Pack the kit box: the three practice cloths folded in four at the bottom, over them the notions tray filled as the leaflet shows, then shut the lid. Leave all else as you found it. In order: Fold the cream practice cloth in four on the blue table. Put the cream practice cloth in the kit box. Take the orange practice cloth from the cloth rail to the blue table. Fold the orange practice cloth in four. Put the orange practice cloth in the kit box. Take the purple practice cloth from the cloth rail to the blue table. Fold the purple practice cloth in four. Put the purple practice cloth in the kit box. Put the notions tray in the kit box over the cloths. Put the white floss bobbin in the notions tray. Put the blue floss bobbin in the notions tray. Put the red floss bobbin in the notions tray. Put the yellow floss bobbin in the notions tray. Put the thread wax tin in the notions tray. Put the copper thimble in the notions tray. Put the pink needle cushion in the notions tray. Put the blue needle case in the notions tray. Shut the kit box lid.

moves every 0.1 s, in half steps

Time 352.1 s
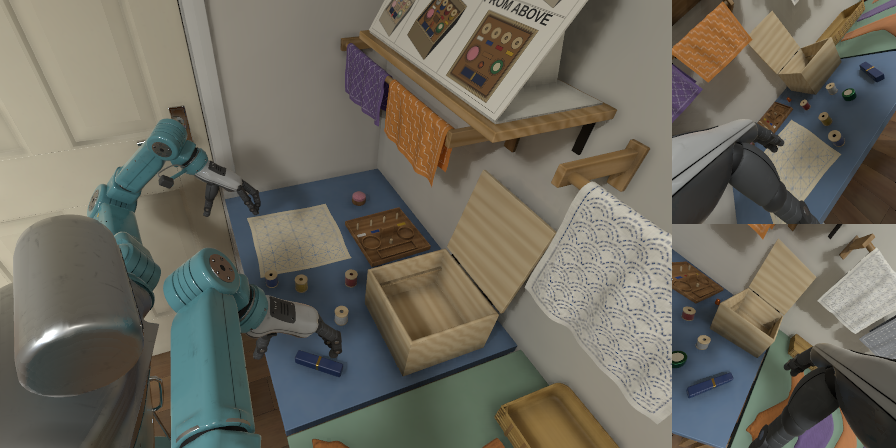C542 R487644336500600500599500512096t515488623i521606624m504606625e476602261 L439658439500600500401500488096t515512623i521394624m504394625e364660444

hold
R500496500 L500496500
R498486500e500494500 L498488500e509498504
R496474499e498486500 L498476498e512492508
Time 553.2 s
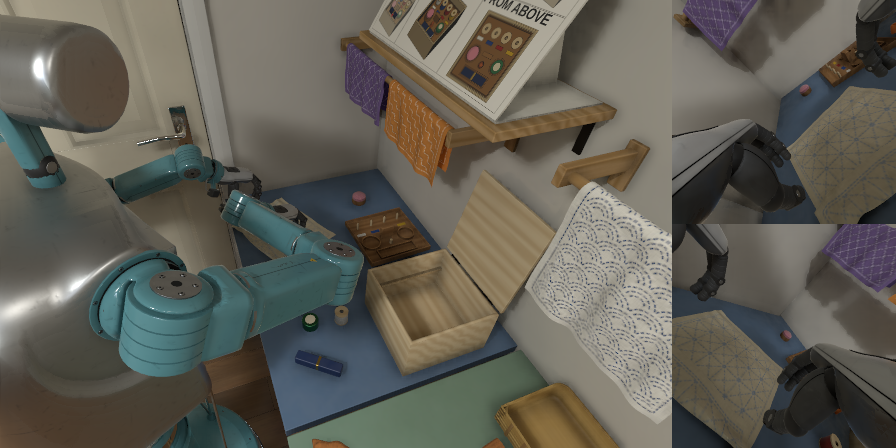C542 R472682442510599510568486572039t515520624i521574625m504574625e501631366 L440682480511599510427514433039t515480624i521426625m504426625e348654441

hold
hold
hold
hold
R507506503498500502500 L503506503498498500500
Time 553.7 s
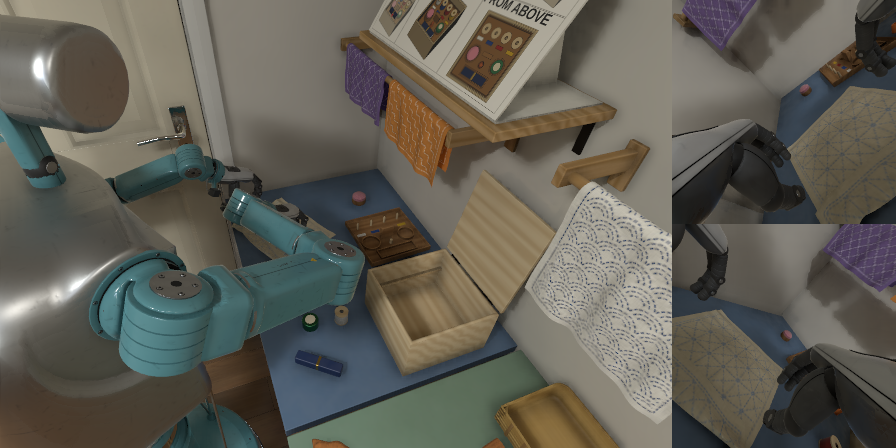C542 R473682442510599509568486572039t515520624i521574625m504574625e502630366 L440682480510599510427514433039t515480624i521426625m504426625e348654441

R514512507497502503500 L508512507495498503500t500499500i500501500
R521520512495502505500i500499500m500499500 L512520510493498506500m500501500
R525526513493502508500i500499500m500501500 L513528514491496508500m500501500
R525532513492502510500t501505500i500497500m500499500e500500500 L511534512492494510500t500495500i500503500m500502500
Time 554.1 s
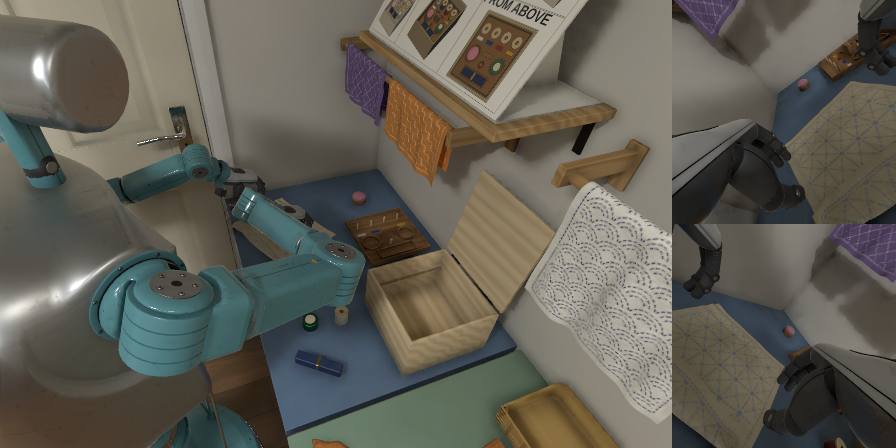C542 R477685444506600506569492572039t515520624i521573625m504574625e502631366 L442686482507600505428508431038t515480624i521427625m504427625e352654442

R519536510492502510500t500501500i500499500e497502503 L510536508492496510500t500499500i500501500m500501500
R509538506493502508500t501506499i500496499m500497499e492508502 L505538505493498508500
R504540501t500499500i500501500m500499500e490514500 L502538502495498503500i500499500
R500532502i500501500 L500532500
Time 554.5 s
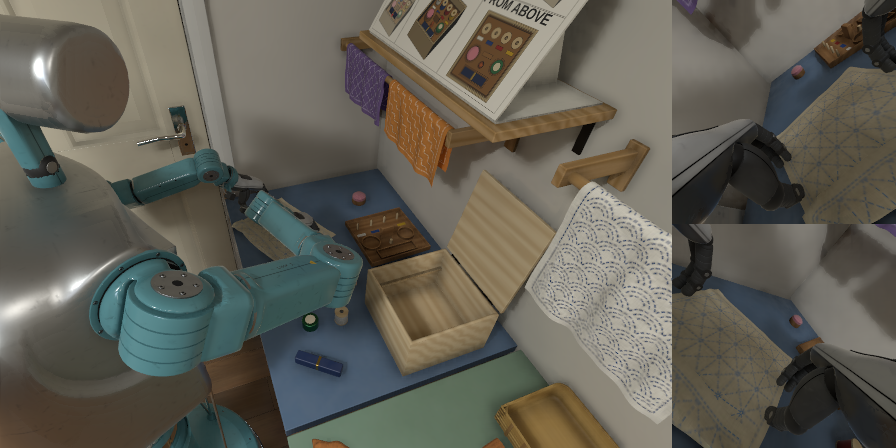C542 R479694445501600501571499571032t515524624i521571625m504572625e501632366 L443693483501600500429501429035t515478624i521428625m504428625e357655442

R500522500 L500524500
R500512500 L500512500
R500504500
hold
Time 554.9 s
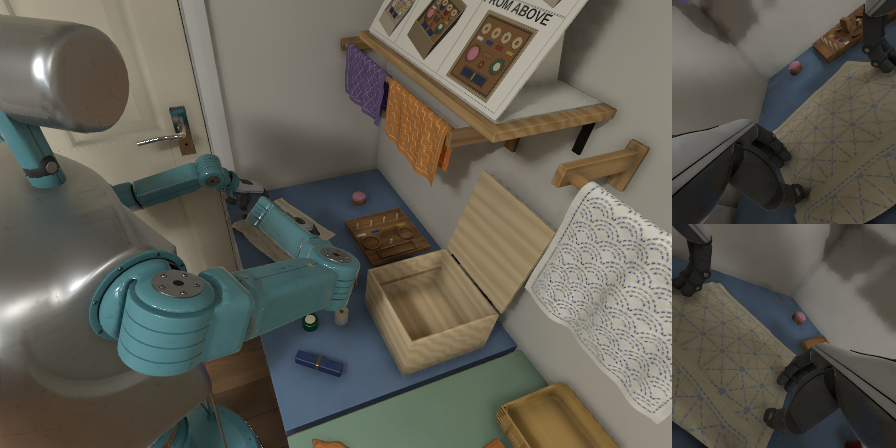C542 R479697445501600501571499571035t515522624i521572625m504572625e500634366 L443697483501600500430501429036t515478624i521428625m504428625e357656441

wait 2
R500502500 L500502500
R500506500 L500506500
R500508500 L500508500
R500508500 L500508500
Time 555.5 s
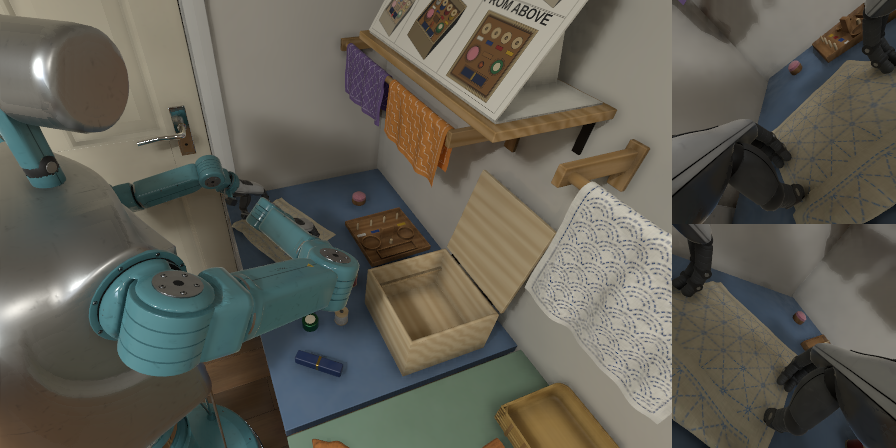C542 R479697445501600501571499571036t515522624i521572625m504572625e499634366 L443697483501600500430501429036t515479624i521428625m504428625e357656440

R500508500 L500510500
R500510500
L500510500500500502500
Rt501499501 Lm500499500
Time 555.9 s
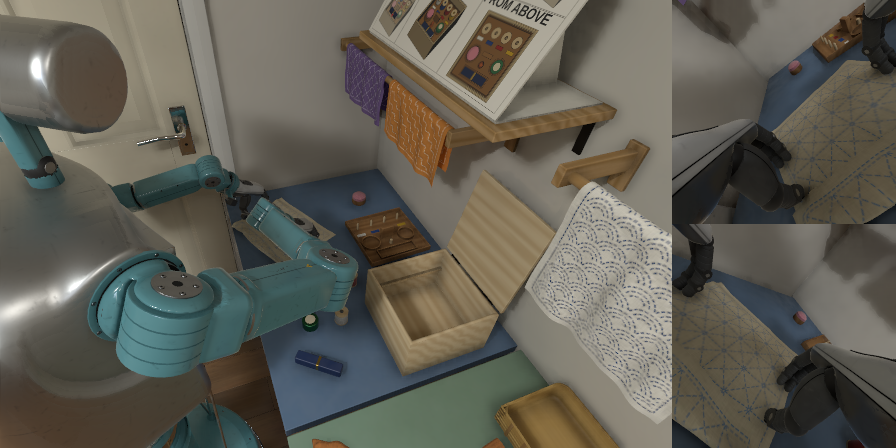C542 R479698445501600501571499571035t514522624i521572625m504572625e499634366 L443697483501600500430501429036t515479624i521428625m504428625e357656440

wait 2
R502508500
Rt502498500
Rt501503500i500498500m500499500 L500508500t500496500i500502500m500501500
Rt502513498i500493499m500496499 Lt501486497i500509498m500504499
Rt502522494i499487497m500493498 Lt502476494i499515496m500507498
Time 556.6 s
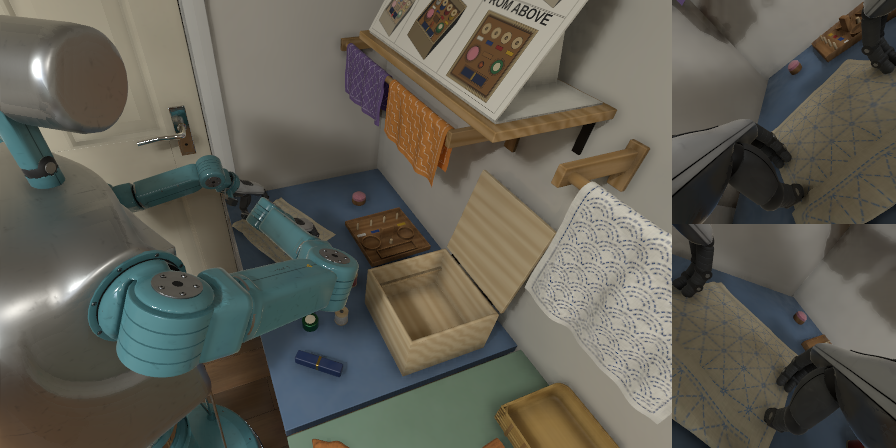C542 R479697445500600501570499571031t515524624i521570625m504571625e499634366 L443697483501600500430501429030t515475624i521431625m504429625e357656440

R502506500t502524493i499486496m500492498 Lt502477493i499514496m500508498
Rm500494499 Lt502485495i500510497m500507499
R500504498t499484505i501509503m500503502 L498506498t500497500i500503500
Rt498477506i501512504m500506503 Lt499503502i500500501m500501501
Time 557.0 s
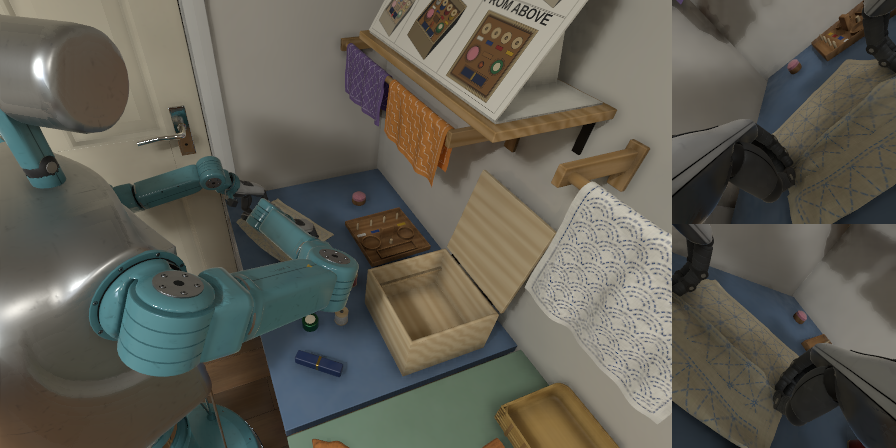C542 R479698445501600501571498571005t516541620i520560623m504564623e499635366 L443698483501600501430501429002t517457619i521442622m504438622e357656440

R500500500t499479505i501511503m500507503 L500500500t499503502
Rt499487502i501507501m500505502 Lt500502501i500501501m500501501
Rt500490502i500505501 Lt500500501i500502501
Ri500500501 Lt500499500i500502500m500502501
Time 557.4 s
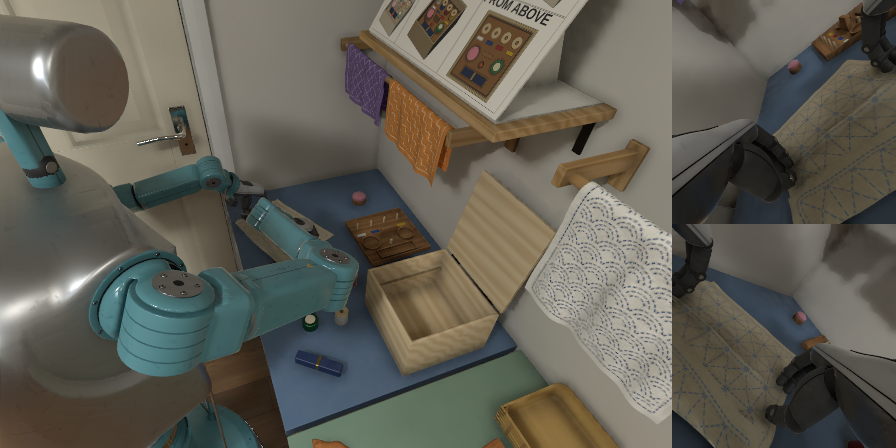C542 R479697446501600501571498571030t515525624i521572626m504569626e499634366 L443698483501600501430501429003t516459621i520443623m504439624e357656440

Rt500493501i500498500 Lt500498500i500502500
Ri500497499 Lt500500501i500501500
Lt500502502i500499501
Rt501496500m499501500 Lt500503501m500500501
Rt501500500i500498500m500498500 L500502500t500501500i501500500m500501500
R500500498t500504500i500496500m500494499 L500496500t501489496i500508498m500505499
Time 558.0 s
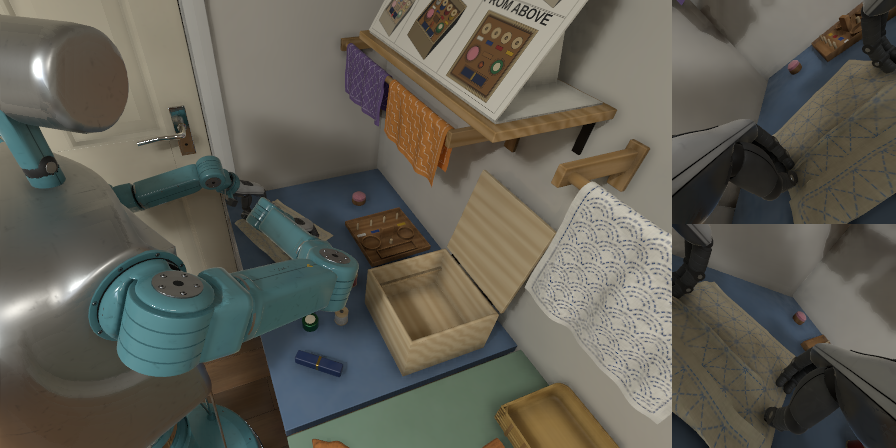C542 R479697445501600501571499571030t515523624i521568625m504569626e499634366 L443698483501600500430501429003t516461622i521444624m504441624e357656440

R500492498t500504500i500495500 L500488500500500500500t503476489i499516493m500509497
R500480500t500505500i500495500m500494500 L500476502t504471485i499519491m501510496
R500470500t500505500i500495500m500495500 L500466500502500500500t504471484i499520490m501508496
R500466500t500504500i500495500m500495500 L500464500t505471484i500521490
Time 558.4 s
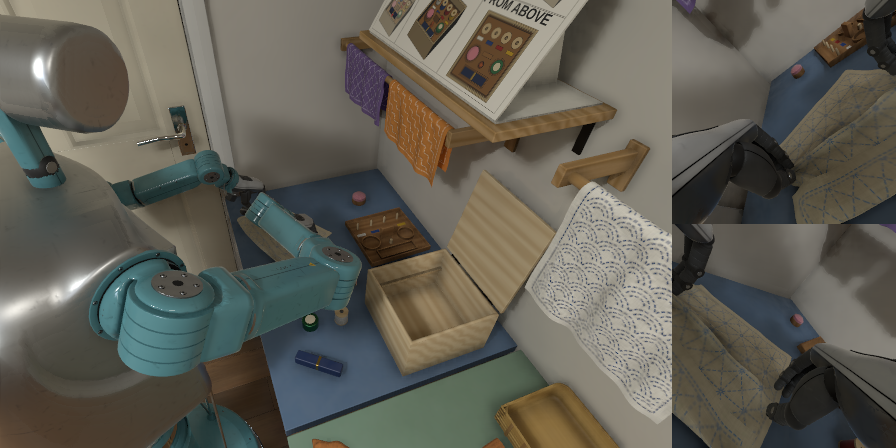C542 R479693445501600501571499571017t515529624i521562625m504561625e500633366 L443692483501600501430502429000t515458622i520445624m505447622e357655441

R500466500500498498500t500504500i500495500m500495500 L498466500502500498500t505471484m500507497
R500464500t500505500i500495500m500495500 L498466500t504471484m500507497
R500464500502500498500t500505500i500495500m500495500 L500466500t504471484i497521489
R500472500t500505500i500495500m500495500 L502472500502500500500i497521490m500507497
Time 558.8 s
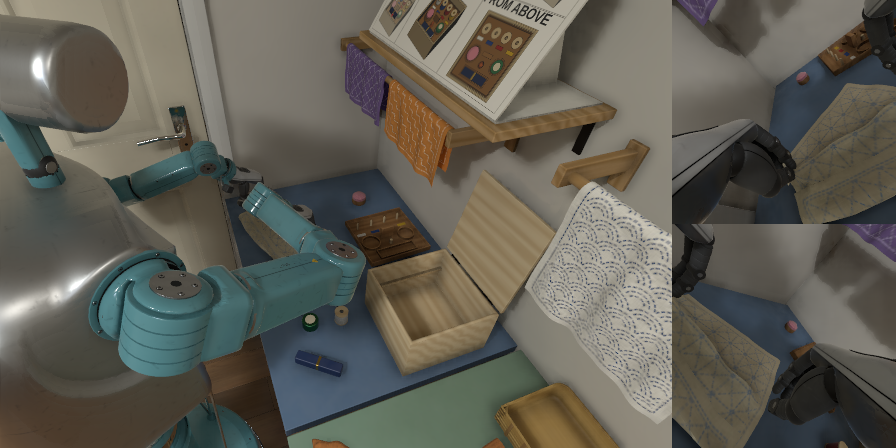C542 R479685445502600502570497571006t515535624i521555626m504555625e502630366 L443685483502600502430503429000t515455621i522446624m505448622e357654443

R500482500t500505500i500494500m500495500 L500480500
R500490500t500505500m500496500 L500490500t505472484
Rt500505500 L500496500t506471484i498522489m501507497
hold
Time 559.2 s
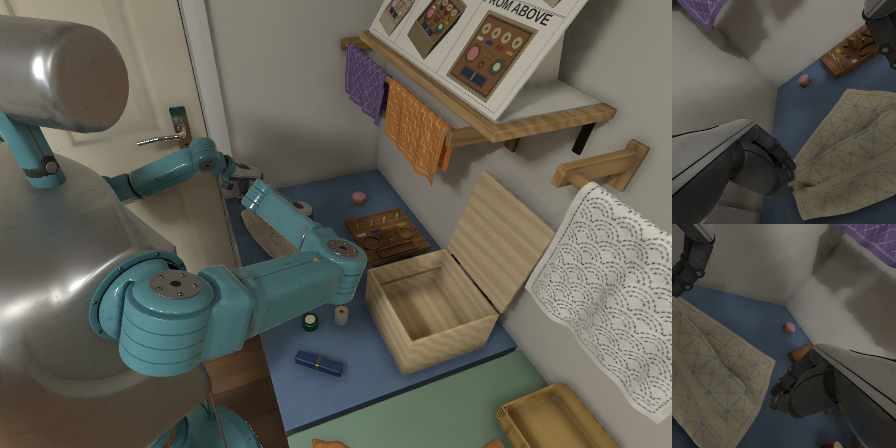C542 R479684445502600502570497571000t515540625i521551626m504551626e502629366 L443683483502600503430503429000t514456622i521447624m504449623e357653444

Rt501513495i499491496m500495497 Lm501508497
Rt503523490i498484493m501492496 Lt506470483
Rt504527486i498481490m501491495 Li499523488
Rt503521491i498485493m500494497
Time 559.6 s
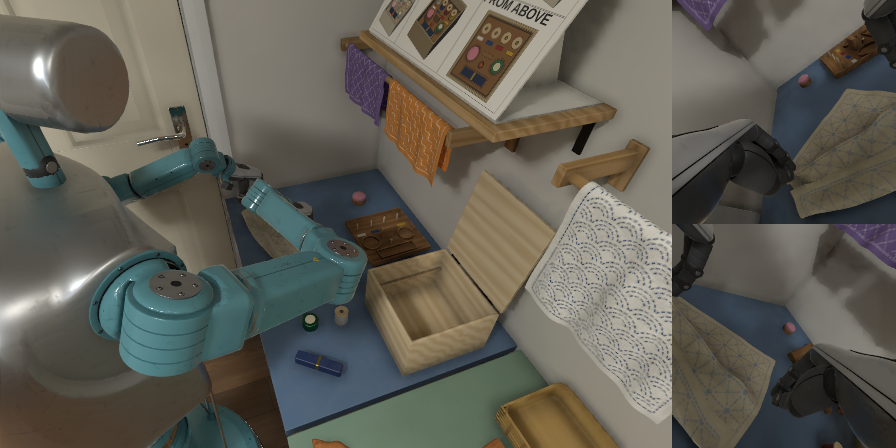C542 R479684445502600502570497571000t514544623i521550625m505548624e502629366 L443683483502600502430503429000t513455622i521447625m505448624e357653444

Rt502512495i500490496m499497499
Rt501503498i500496498m499500500 Lt507470483m500510495
Rt500498500i499499500m500502501
hold
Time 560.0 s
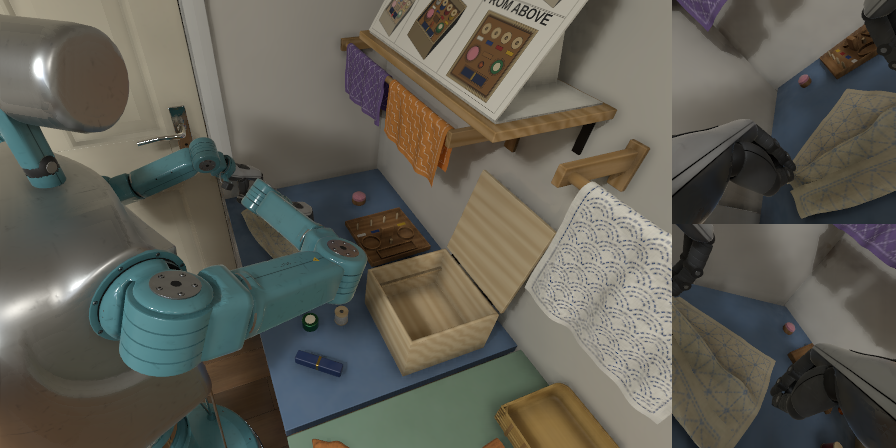C542 R479684445502600502570497571000t514542623i522551626m504549625e502629366 L443683483502600503430503429000t513455622i520447625m504448624e357653444

Rt500500499i500499499
Rt500499499i500500499m500502500
R498502502t500492500i501512502m500510501 L500502500
Rt501483501i501521502m500515500
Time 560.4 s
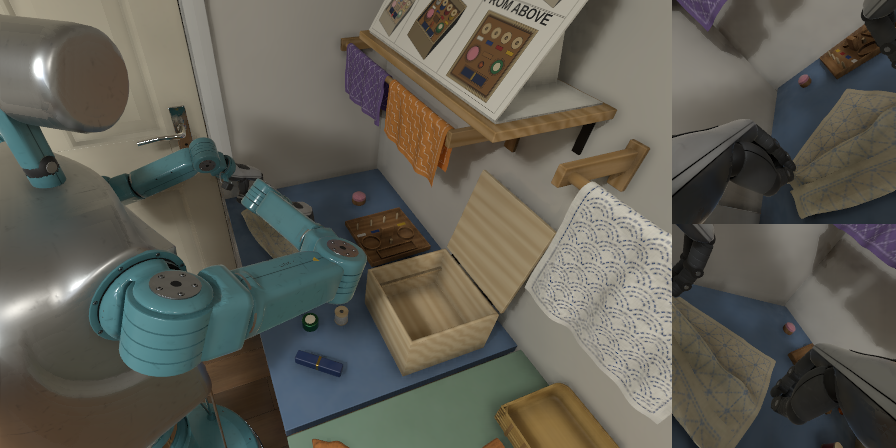C542 R479684445502600502570497571003t514536623i522554627m504556625e502630366 L443683483502600503430503429000t513455622i520447625m504448624e357653444

R497504503t501481501i500520500m501517500 L500502500
R497504503i500516498m500515500
Re499494504 L500502500
R495504503500500502500i500505500 L500504500
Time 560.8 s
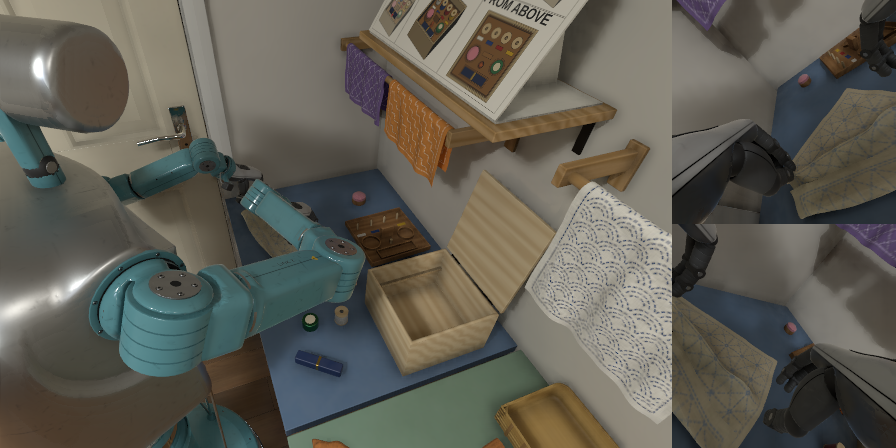C542 R478684446502600502570497571038t514520624i522574626m504573625e502629367 L443684483502600503430503429000t513455622i520447625m504448624e357653443

R490510508498500502500m500501500 L500506500
R488518511t501501501i499499500 L500508500
R491524508 L500508500
R497526503500500502500 L500508500
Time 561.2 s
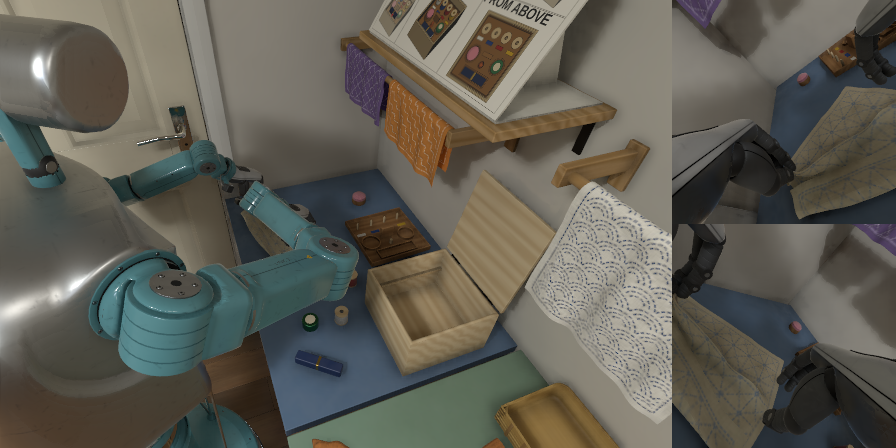C542 R476689448501600501570499571038t515520625i521573626m504573625e499630369 L443685483502600503430503429000t513455622i520447625m504448624e357654443

R498526500 L500506500
R500526500 L500506500
R500528500 L500506500
R500526500
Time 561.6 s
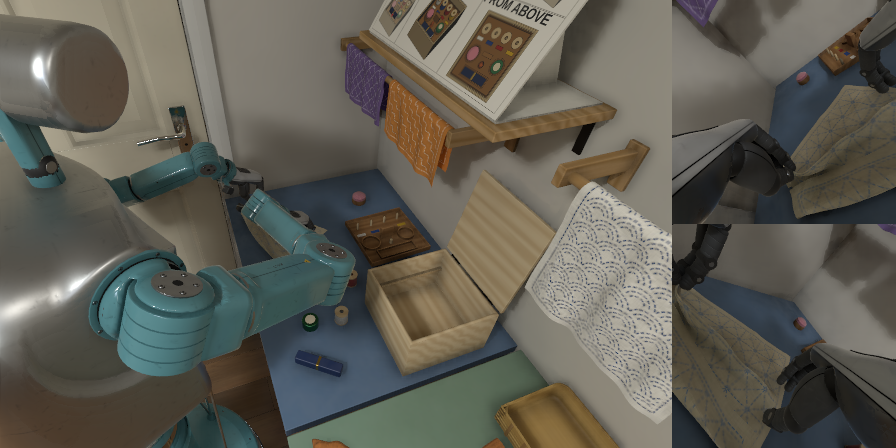C542 R476694448500600501570499571037t515521625i521573626m504573625e498633368 L443687483502600503430503429000t513455622i520447625m504448624e356654443

R500520500 L500502500
R500510500 L500502500
hold
hold
R500502500
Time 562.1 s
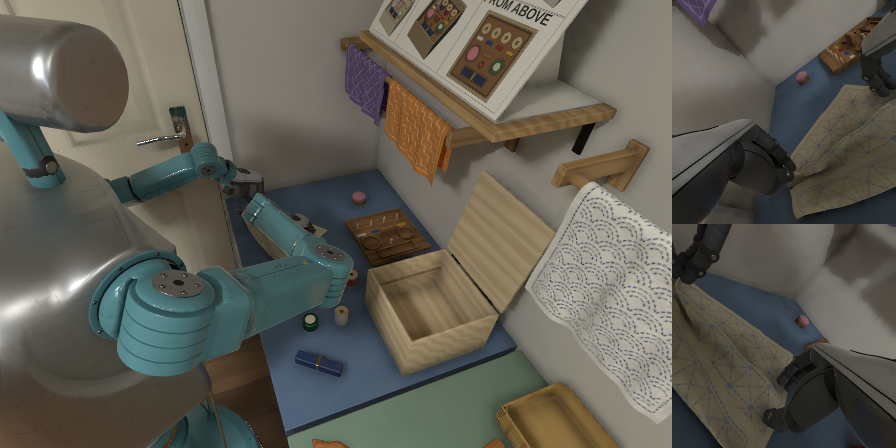C542 R476696448500600501570499571037t515521625i521573626m504573625e497634368 L443687483502600503430503429000t513455622i520447625m504448624e356654443

hold
hold
hold
R500502500
R500504500
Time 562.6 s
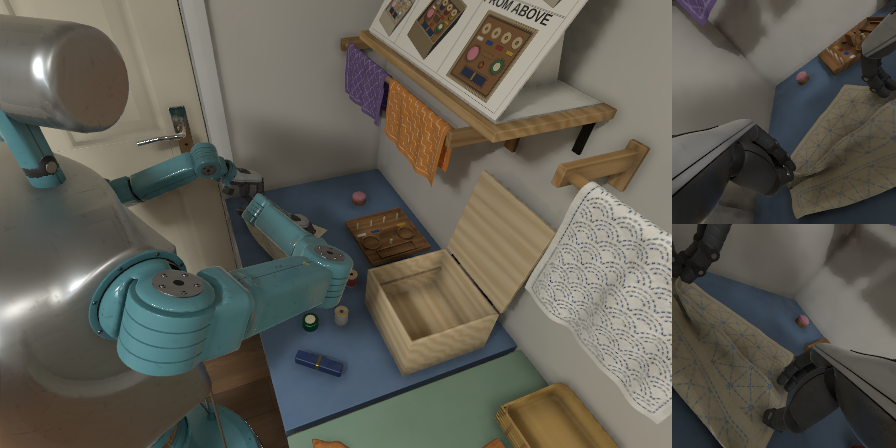C542 R476697448500600501570499571037t515521625i521573626m504573625e497635368 L443687483502600503430503429000t513455622i520447625m504448624e356654442

R500506500
R500506500
R500506500
R500508500
Rt500500499
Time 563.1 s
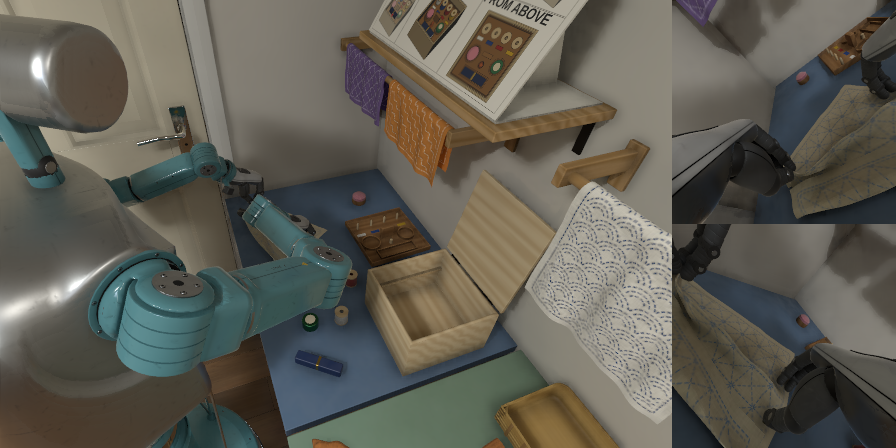C542 R476697448500600501570499571038t515520625i521573626m504573625e496635368 L443687483502600503430503429000t513455622i520447625m504448624e356654442

Rt500500499
R500506498
L500500500
hold
Ri500500499
Rm501500500
hold
R500506500m501501500
Ri500501500m499500500
Rt501511498i500494499m500496499
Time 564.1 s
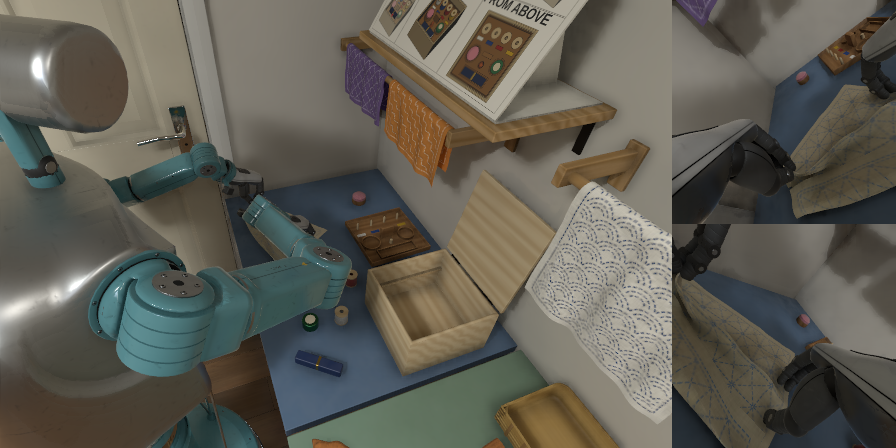C542 R476698448500600501570499571038t515520624i521573625m504573625e496635368 L443687483502600503430503429000t513455622i520447625m504448624e356654442

Rt502523494i499485497m500492498
Rt503533489i499479494m500489496
Rt503527490i499482494m500489497
R500504500t501512496i500491498m500492499
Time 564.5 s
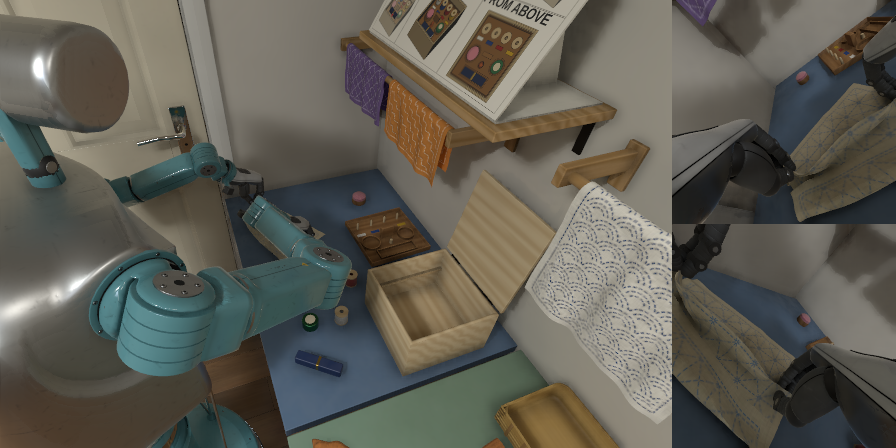C542 R476698448500600501570499571000t517545618i520558622m504562622e496635368 L443687483502600503430503429000t513455622i520447625m504448624e356654443

Rt500503500i500495500m500497501
R500504500t500498502i501497501m500500502
R500506500t500496503i500499501
Rt499495503i500500501
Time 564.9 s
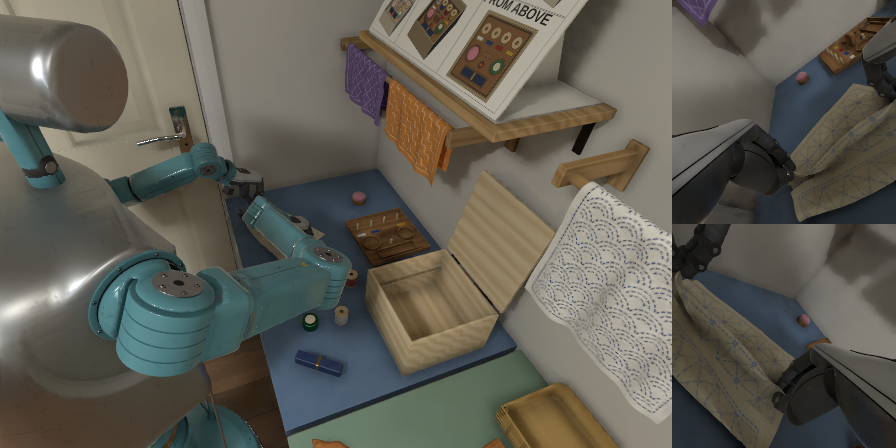C542 R476698448501600502570498571001t516542620i521557623m504559623e496635368 L443687483502600503430503429000t513455622i520447625m504448624e356654442

R500508498498500500500t499495502i500501501m500501501
Rt499493502i501505501m500504501
R500506498t499488503i501508502m500506502
Rt499488503i500509502m500507502
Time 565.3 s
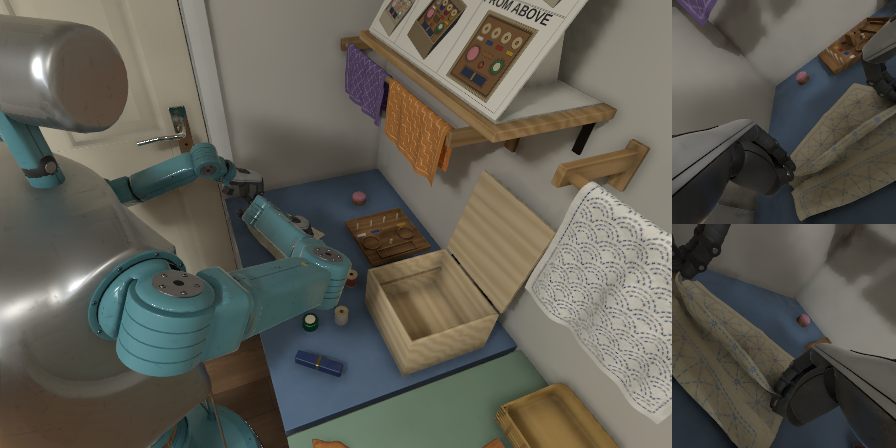C542 R476698448501600501570499571009t515537622i521560624m504562624e496635368 L443687483502600503430503429000t513455622i520447625m504448624e356654442

Rt500488502i500509501m500506501
Rt500489502i500507501m500505501
Rt500490501i500505501m500504501
R500508498t500490501i500503501
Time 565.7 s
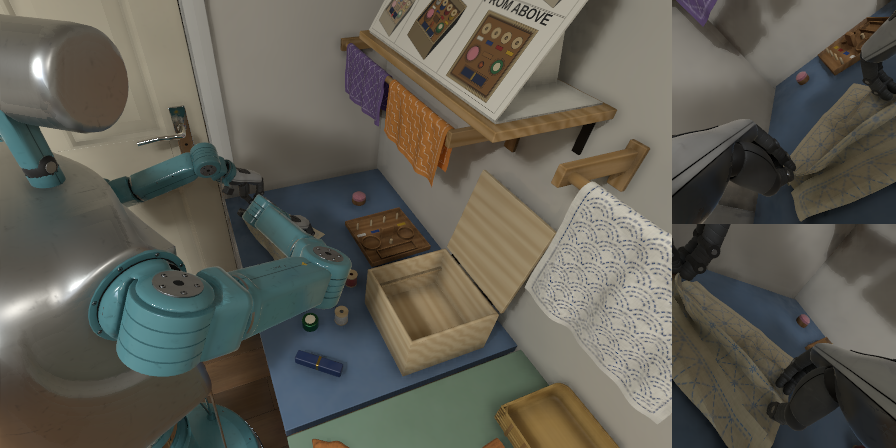C542 R476698448500600501570499571024t515529624i521568625m504567625e496635368 L443687483502600503430503429000t513455622i520447625m504448624e356654442

Rt500498501i500501500m500501500
R500508498t501510498i500494498m500497499
R500506498t502523494i500486496m500493498
Rt504534487i499480493m500489496
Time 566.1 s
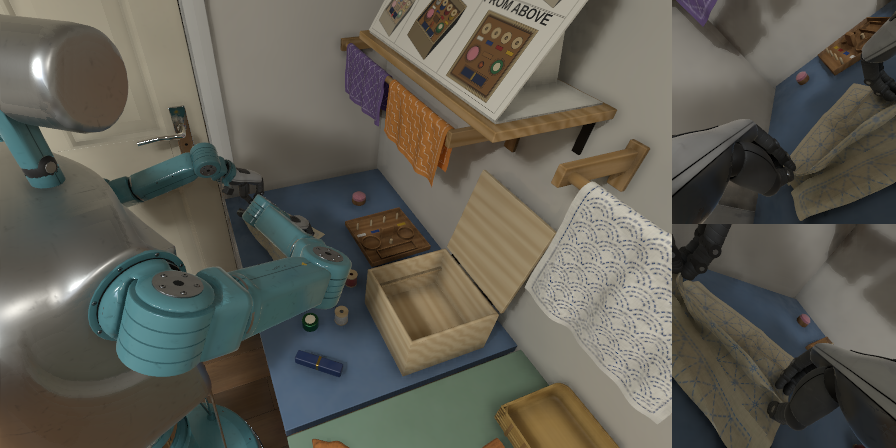C542 R476698448500600501570499571012t516536622i521561624m504565624e496635368 L443687483502600503430503429000t513455622i520447625m504448624e356654442

Rt503529486i499482493m500490496
R500504498t503520490m500493498
Rt503515493i500488496m500497500
Rt502510496i500490497m500499501
R500508500t502505499i500493499m500500501
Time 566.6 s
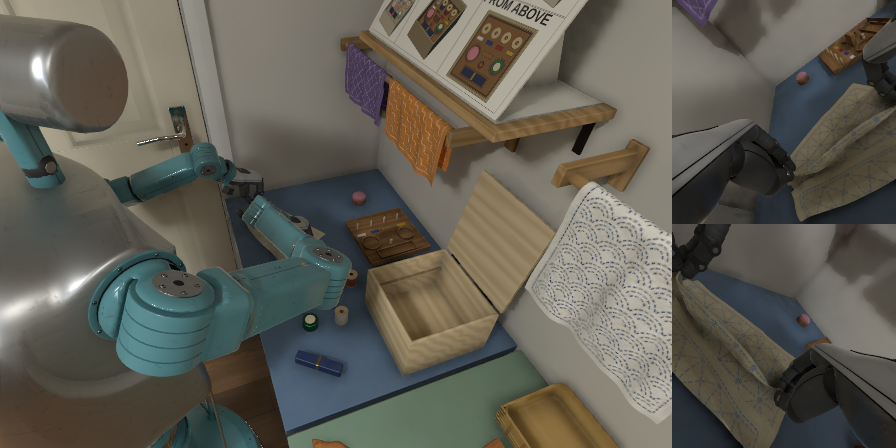C542 R476698448501600501570499571000t515545620i521557623m504557623e496635368 L443687483502600503430503429000t513455622i520447625m504448624e356654442

R500508500t501501500i500496499m500501501
R500506500t501501501i500497500
Rt501497501i500500501m500501501
Rt500494503i500504502m500503502
Rt501503500i500499500m500500501
R500506498t502512496i500494498m500497499
Rm500496499
Rt502518492i499489496m500494498
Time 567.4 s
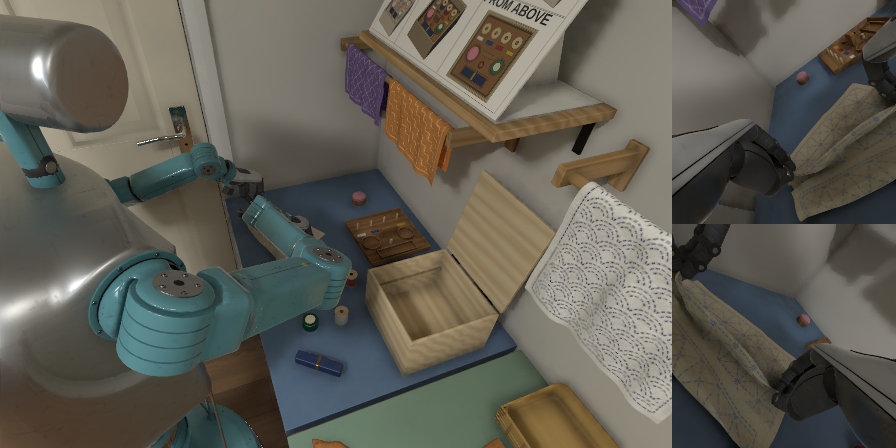C542 R476698448501600501570499571000t516543622i521556624m504556623e496635368 L443687483502600503430503429000t513455622i520447625m504448624e356654442

Rt502519491i499488495
Rt504527486i499482492m501493497
Rt505529484i499480491m501492496
Rt505529483
Rt504529483m500491496
Ri497480490
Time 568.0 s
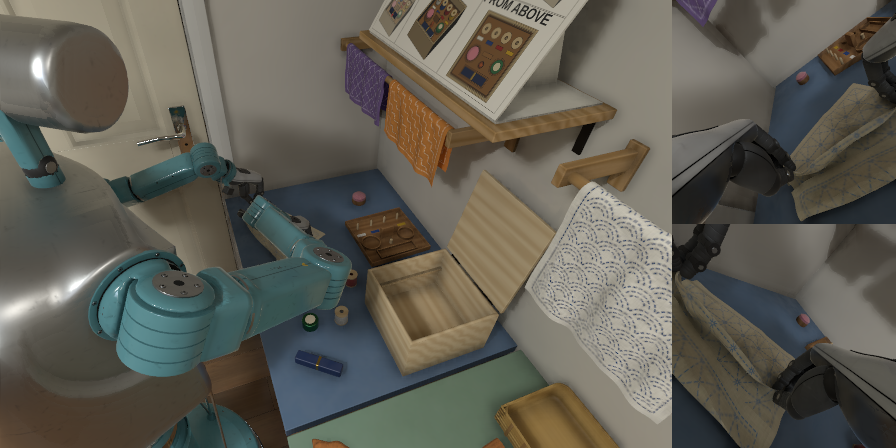C542 R476698448501600501570499571000t515546621i522555624m504554623e496635368 L443687483502600503430503429000t513455622i520447625m504448624e356654442

hold
Rt505528484i497480490
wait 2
R500498498
R500492498 L500498500
R500480500t505528484
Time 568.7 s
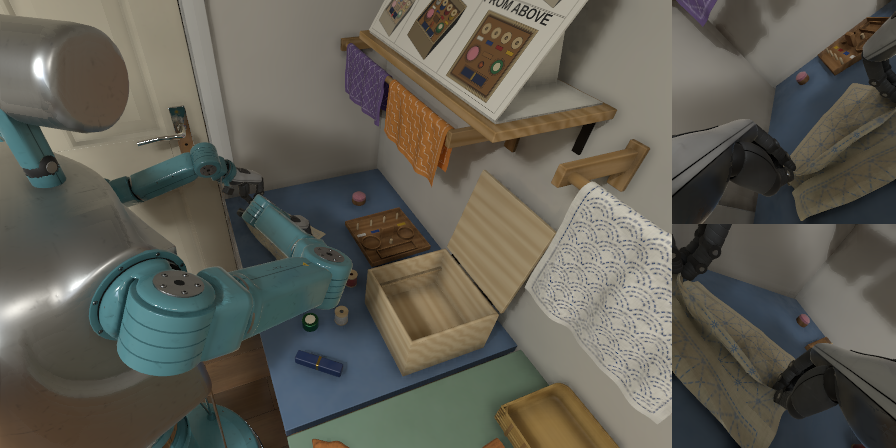C542 R476697448500600501570499571000t515547621i522555624m504554623e496635368 L443687483502600503430503429000t513455622i520447625m504448624e356654443

R500472500 L500496500
R502468498 L500496502
R502468498502500498500 L500496502
R502468500 L500496500
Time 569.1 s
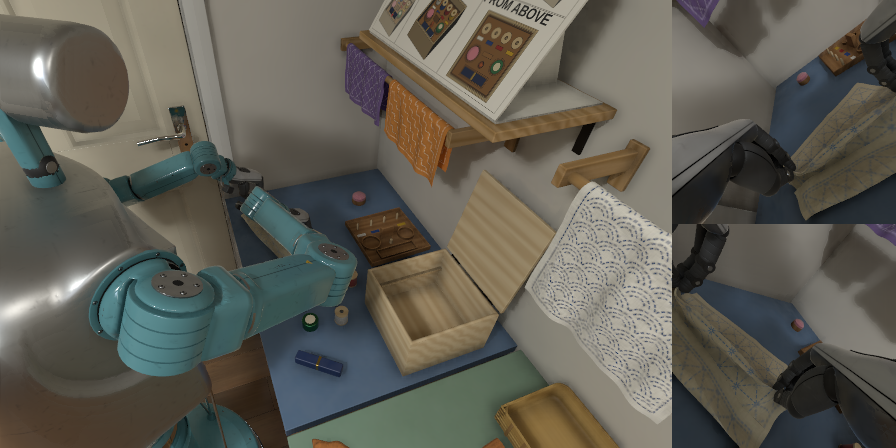C542 R476690447501600502570498571000t515547621i522555624m504554623e498633367 L443686483502600503430503429000t513455622i520447625m504448624e357654443

R502472500502500498500 L500496500
R502478498 L500496500
R502484498
R502490500 L500498500
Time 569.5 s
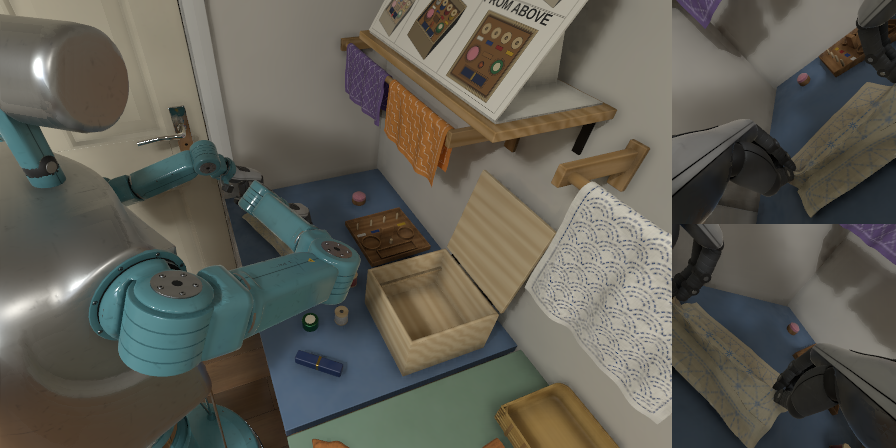C542 R477686447502600502570497571000t515547621i522555624m504554623e500631367 L443685483502600503430503429000t513455622i520447625m504448624e357654443

hold
R500500500
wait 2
R500490500502500498500 L500490500
R500476498502502498500 L500478498502502498500
